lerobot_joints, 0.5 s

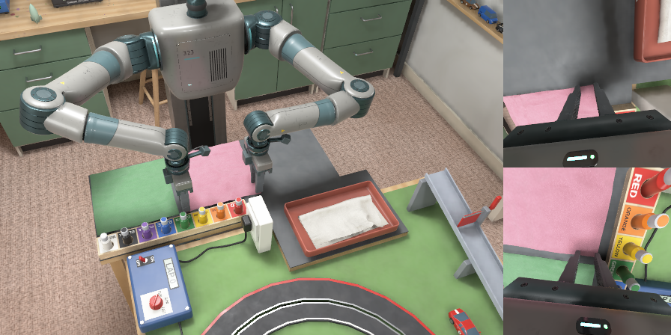R joints 110 40 -118 120 -84 70 -14, 520 -194 19, 0 0 -100, 100 -1 0, 34. L joints 85 24 -86 112 87 -94 -2, 522 46 18, 0 0 -100, 100 -1 0, 32. Torso joints 558. Camera 1376 -290 1130, -62 23 -75, 33 94 1
{"right_j1.pos": 109.9, "right_j2.pos": 40.0, "right_j3.pos": -117.6, "right_j4.pos": 119.9, "right_j5.pos": -84.0, "right_j6.pos": 70.1, "right_j7.pos": -14.4, "right_grip.pos": 27, "left_j1.pos": 85.5, "left_j2.pos": 23.5, "left_j3.pos": -85.7, "left_j4.pos": 111.9, "left_j5.pos": 87.0, "left_j6.pos": -94.0, "left_j7.pos": -2.3, "left_grip.pos": 25, "t1.pos": 558.1}

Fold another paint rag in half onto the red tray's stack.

{"right_j1.pos": 109.4, "right_j2.pos": 40.0, "right_j3.pos": -117.7, "right_j4.pos": 119.8, "right_j5.pos": -84.5, "right_j6.pos": 69.8, "right_j7.pos": -14.2, "right_grip.pos": 27, "left_j1.pos": 85.1, "left_j2.pos": 23.4, "left_j3.pos": -85.9, "left_j4.pos": 111.7, "left_j5.pos": 86.6, "left_j6.pos": -93.8, "left_j7.pos": -2.4, "left_grip.pos": 25, "t1.pos": 558.1}
